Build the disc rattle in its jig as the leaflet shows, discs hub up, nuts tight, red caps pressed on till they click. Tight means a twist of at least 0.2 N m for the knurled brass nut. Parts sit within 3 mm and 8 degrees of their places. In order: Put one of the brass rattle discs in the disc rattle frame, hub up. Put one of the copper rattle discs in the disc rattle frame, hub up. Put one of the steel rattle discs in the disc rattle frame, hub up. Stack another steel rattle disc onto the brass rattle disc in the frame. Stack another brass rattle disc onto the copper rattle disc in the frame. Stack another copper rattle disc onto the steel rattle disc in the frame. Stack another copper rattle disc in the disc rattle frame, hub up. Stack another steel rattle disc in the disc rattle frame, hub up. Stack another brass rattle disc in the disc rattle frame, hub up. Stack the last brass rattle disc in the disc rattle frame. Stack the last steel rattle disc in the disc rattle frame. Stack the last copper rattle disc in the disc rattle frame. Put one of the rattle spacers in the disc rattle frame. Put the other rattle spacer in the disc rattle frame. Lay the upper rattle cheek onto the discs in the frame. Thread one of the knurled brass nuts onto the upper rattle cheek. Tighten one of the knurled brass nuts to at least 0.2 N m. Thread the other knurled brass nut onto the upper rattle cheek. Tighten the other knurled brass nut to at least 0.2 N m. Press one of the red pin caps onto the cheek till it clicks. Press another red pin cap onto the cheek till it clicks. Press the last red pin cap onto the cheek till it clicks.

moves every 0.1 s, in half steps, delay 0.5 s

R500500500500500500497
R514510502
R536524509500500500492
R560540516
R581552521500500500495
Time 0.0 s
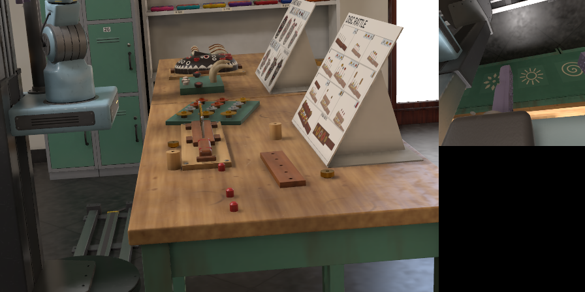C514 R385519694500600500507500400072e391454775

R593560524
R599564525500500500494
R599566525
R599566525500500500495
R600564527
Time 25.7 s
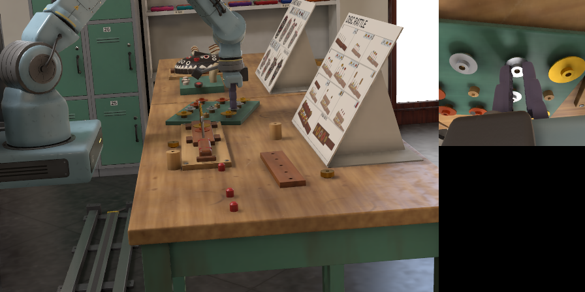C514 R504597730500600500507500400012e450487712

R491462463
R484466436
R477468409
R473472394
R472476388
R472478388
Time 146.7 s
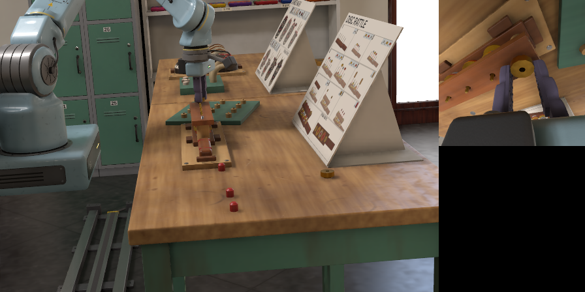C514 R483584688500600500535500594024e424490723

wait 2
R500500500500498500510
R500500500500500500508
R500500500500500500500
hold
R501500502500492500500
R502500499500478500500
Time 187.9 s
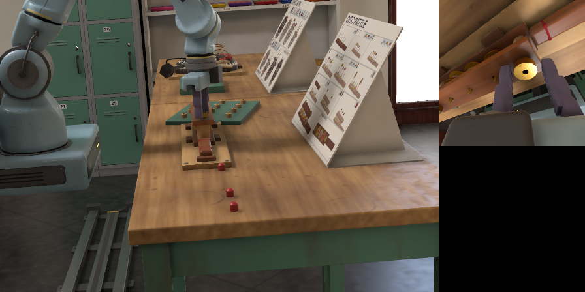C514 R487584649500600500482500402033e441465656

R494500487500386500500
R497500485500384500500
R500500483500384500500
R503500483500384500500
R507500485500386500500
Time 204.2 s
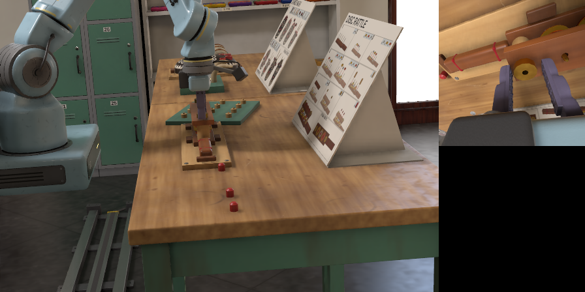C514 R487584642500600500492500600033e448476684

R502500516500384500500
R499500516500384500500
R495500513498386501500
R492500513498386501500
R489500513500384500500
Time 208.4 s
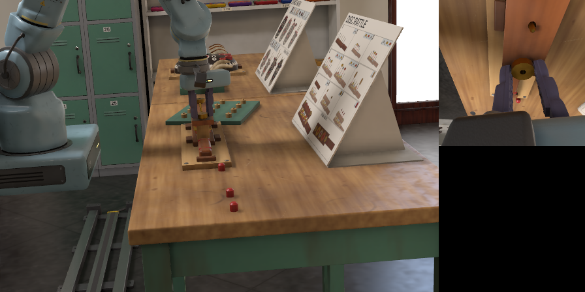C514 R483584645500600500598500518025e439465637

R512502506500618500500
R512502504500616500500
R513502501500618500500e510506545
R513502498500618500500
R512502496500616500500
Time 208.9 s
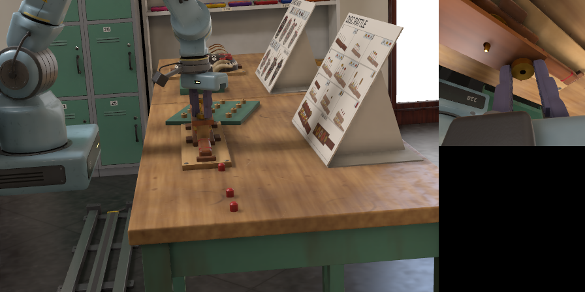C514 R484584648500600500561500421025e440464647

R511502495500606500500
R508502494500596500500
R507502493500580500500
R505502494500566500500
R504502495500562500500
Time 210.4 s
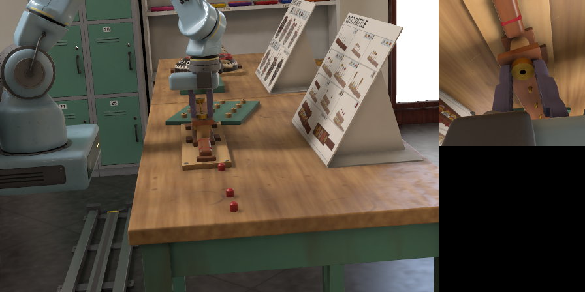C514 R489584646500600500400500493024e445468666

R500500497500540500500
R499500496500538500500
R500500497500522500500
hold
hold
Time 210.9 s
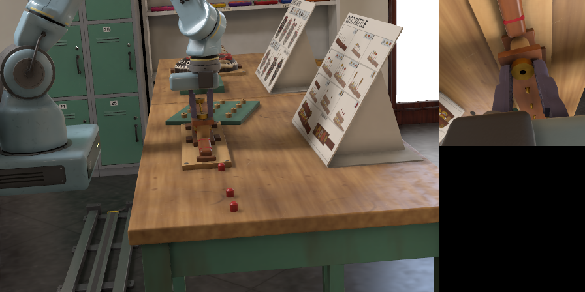C514 R489584646500600500400500500024e445468667

R500500497499518498500
R500500497499530498500
R500500497500522500500
hold
hold
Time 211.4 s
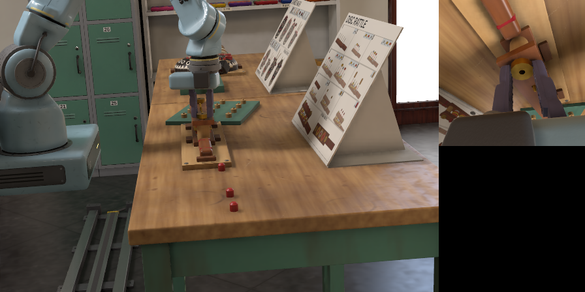C514 R489584645499600500402500521023e445469669

R500500500500502500510
hold
hold
hold
hold
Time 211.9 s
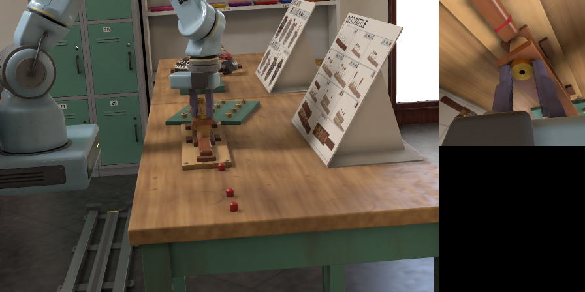C514 R489584645500600500406500534023e445470671

hold
R503484498
R507470490500498500500
R510474466500494500500
R513490442500488500495
R517500414500478500500
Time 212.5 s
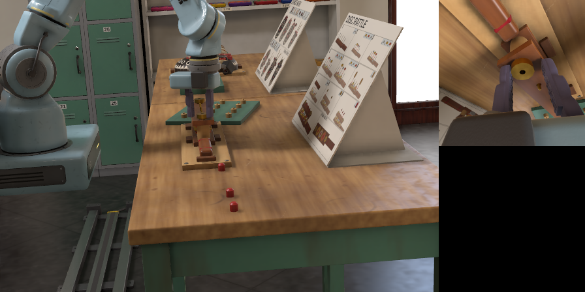C514 R489584645500600500406500535033e445470671

R519504396500470500492
R520510387500466500500
R520514387500466500500
R518524401500472500500
R515534421500476500500
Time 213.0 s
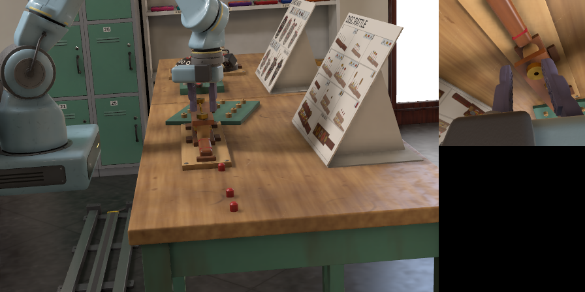C514 R492580633500600500403500526028e446469664

R509542454499482498500
R502542479499490498500
R501526494
hold
hold
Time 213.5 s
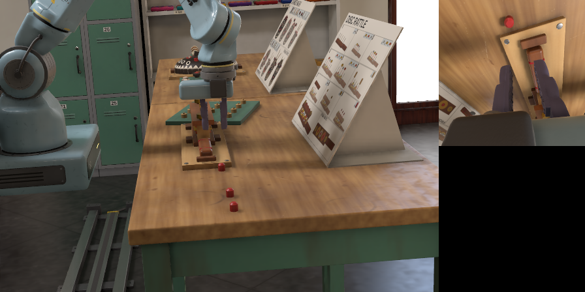C514 R497584607500600500400500500025e454474647

hold
R502516499
R502532496
R504538495
R502534496
R499530498
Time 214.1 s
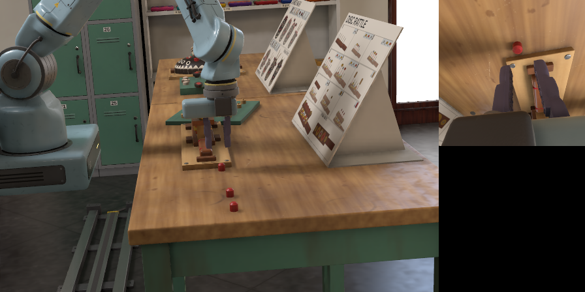C514 R498591603500600500400500493025e459479641

R497526500500500500493
R496518501
R494510499
hold
R498500501
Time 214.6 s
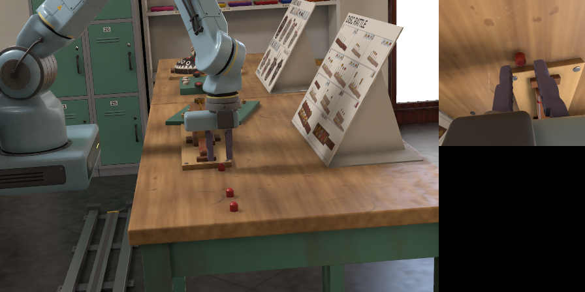C514 R499598602500600500400500493025e463483638

R498500501500500500482
R500500500
hold
hold
hold
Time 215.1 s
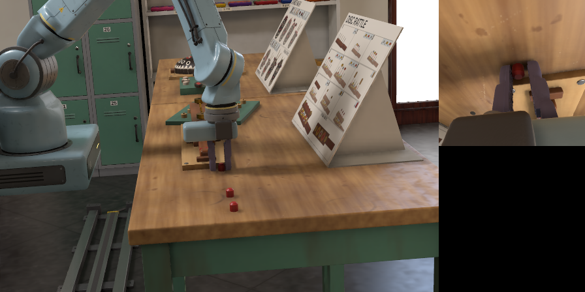C514 R498602602500600500400500493018e465485637

hold
R500480503500506500500
R499456508500516500500
R494440529500532500500
R490436551501546502500
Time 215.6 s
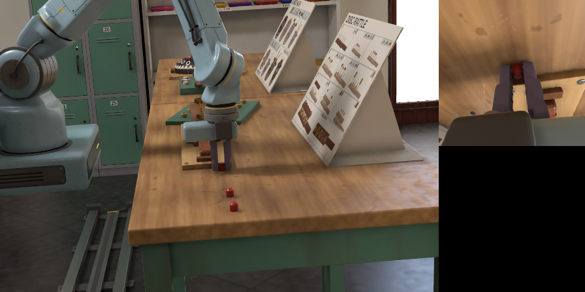C514 R497602602500600500400500493013e465485637

R486440576501560502500
R482450596500568500500
R482460606500568500500
R481468607500564500500
R479472606500558500500
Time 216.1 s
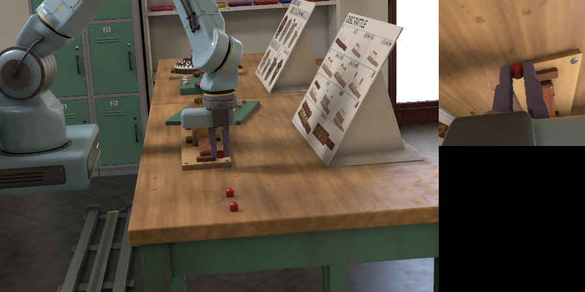C514 R497595604500600500400500506013e461480642

R479472606500556500500
R481474604500560500500
R481478604501564502500
R482484599501562502500
R484496585500558500500
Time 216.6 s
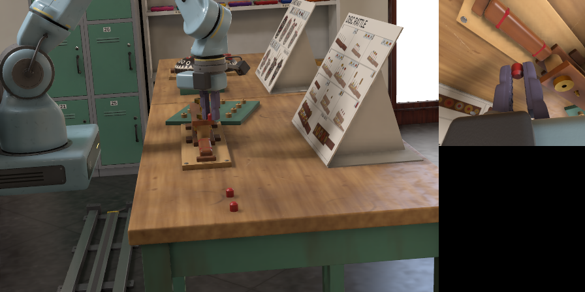C514 R492581632500600500424500565013e447471672

R488512563500548500500
R492526537500532500500
R497528517500518500500
R499516506502508499500
hold
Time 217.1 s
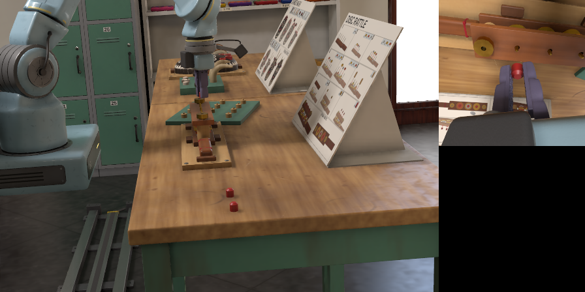C514 R486575660500600500471500596013e433471693

R500500500
hold
hold
R500510497
R502520496
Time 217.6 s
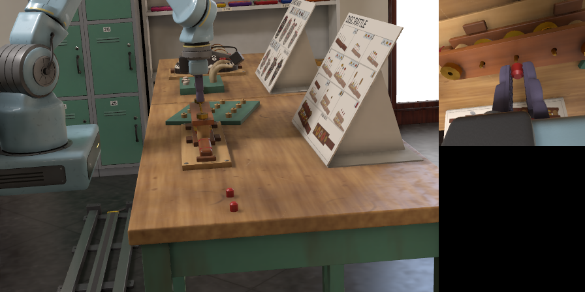C514 R485580667500600500493500600013e433474699

R502520499
R500514500
R500508500
hold
hold
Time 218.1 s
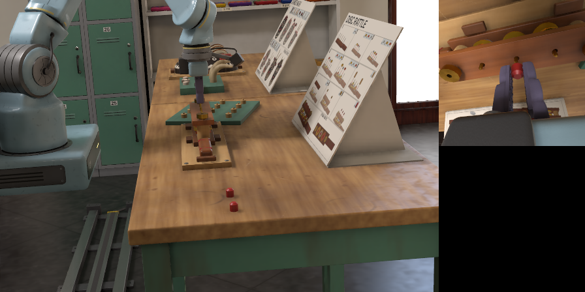C514 R485582667500600500493500600013e435475699

hold
R500504500
R500510500
R500514500
R500512500
R500512500
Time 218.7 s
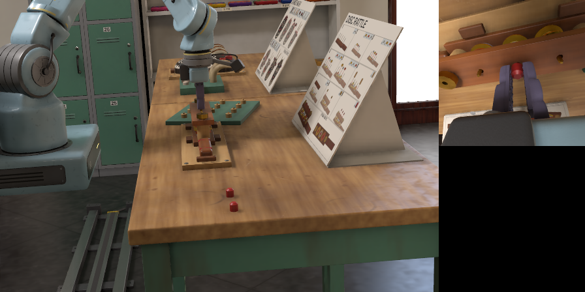C514 R485584667500600500493500600013e436476700

hold
hold
R500504500
R500498500
R500496500
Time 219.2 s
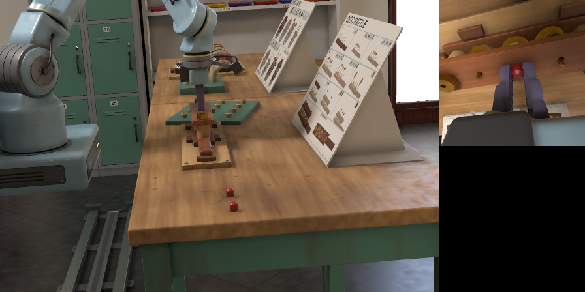C514 R485585667500600501493499600013e437477700

hold
hold
R500500500
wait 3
R500500500500500500510
R500500500500500500509
hold
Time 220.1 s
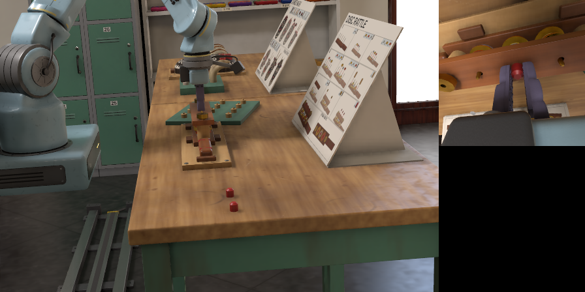C514 R485585667500600500493500600013e437477700

hold
hold
hold
R499480496
R501462487
R503464466
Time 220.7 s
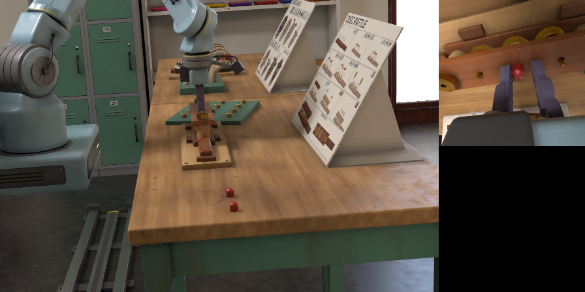C514 R485585667500600500493500600022e437477700

R507478441
R511492409
R512500386
R514506375
R513508377
R512510376
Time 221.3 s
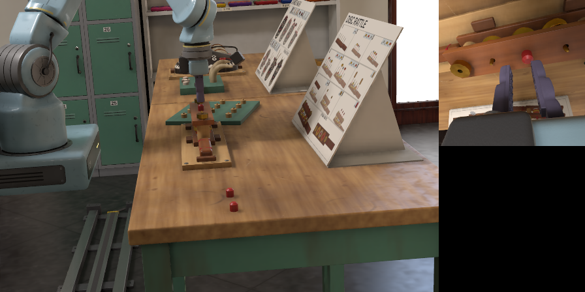C514 R486578659500600500493500600022e436473695

R514510375
R513510377
R513510377
R512510376
R513510377
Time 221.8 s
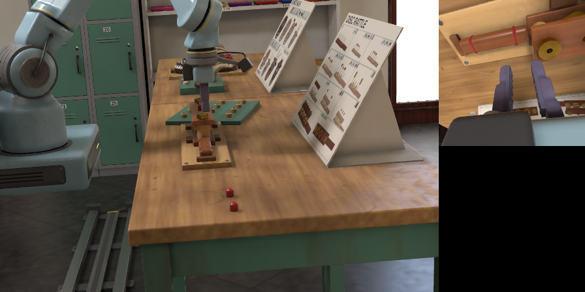C514 R489580627500600501493499600022e451475676

R513510377
R513512377
R512510376
R512510376
R513510377497500500500
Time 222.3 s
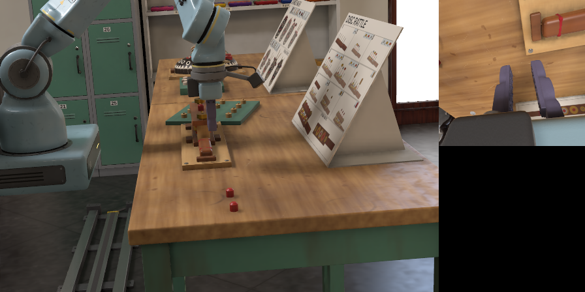C514 R493582594500600501493499600022e465483653

R515512379497500500503
R513514387500500500503
R509516403
R506522437
R505524469
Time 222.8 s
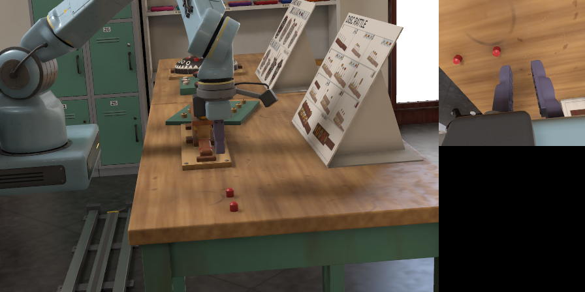C514 R497585560500600500493500600022e471496627

R505516489
hold
hold
hold
hold
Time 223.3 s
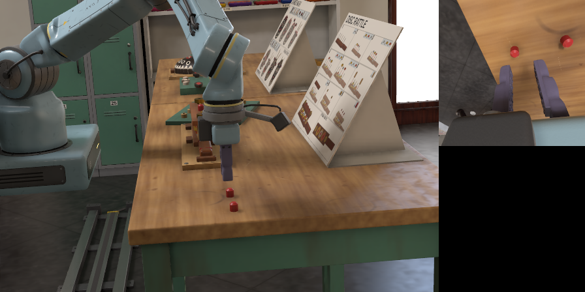C514 R499590538499600501493499600025e472509609

R503516500
R506532498
R508538497
R506534498
R504530502
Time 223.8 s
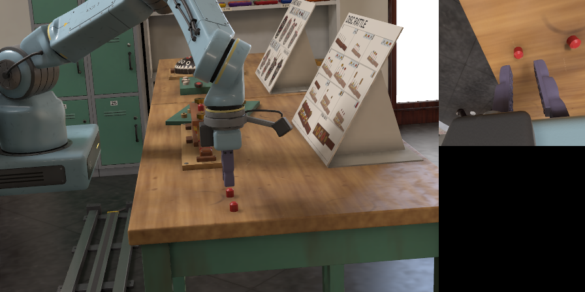C514 R499591538500600500493500600025e472510608

R501524502499500498493
R499518506
R499510506
R501504504
hold
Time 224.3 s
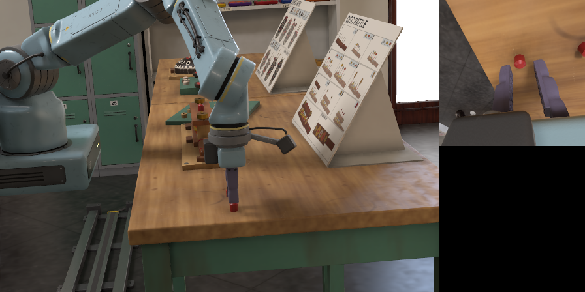C514 R501600538500600501493499600025e474515607

hold
R500500500500500500482
hold
hold
hold
hold
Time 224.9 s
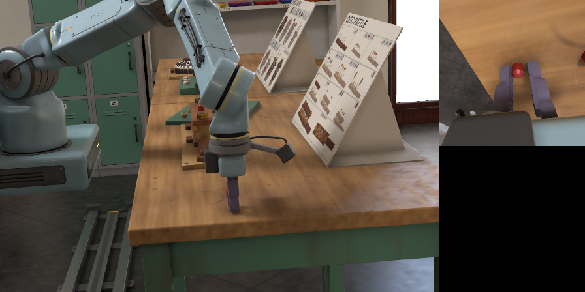C514 R501602539500600500493500600018e475516607

hold
hold
hold
R500482503
R498462511
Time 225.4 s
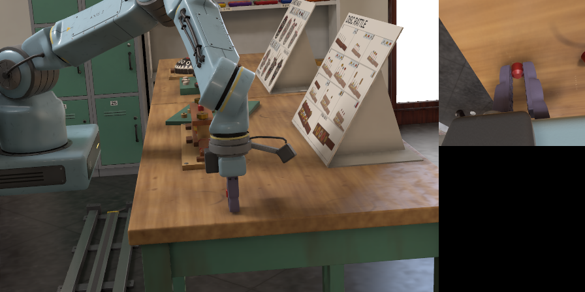C514 R501602539500600500493500600013e475516607

R495452538
R492456567
R490462596
R487470613
R484478619
R484482622
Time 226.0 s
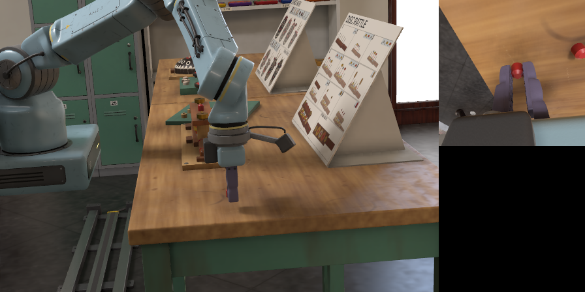C514 R500596542501600500493500600013e474510611

R484484622
R485484624
R485484621
R484484622
R484484619
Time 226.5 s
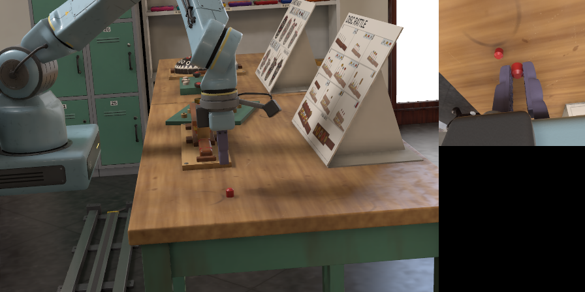C514 R497588572501600500493500600013e471493635

R485484621
R485484621
R485484621
R485484621
R485484621
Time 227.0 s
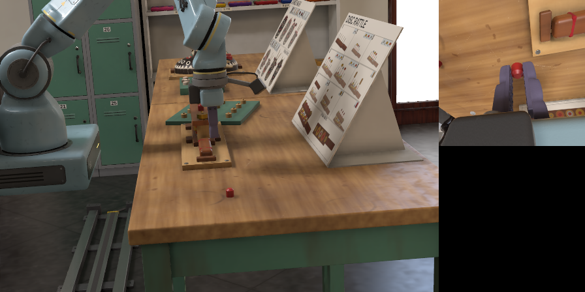C514 R492584605501600500493500600013e462481660

R485488616
R487492605
R492502575
R494510546
R498510518
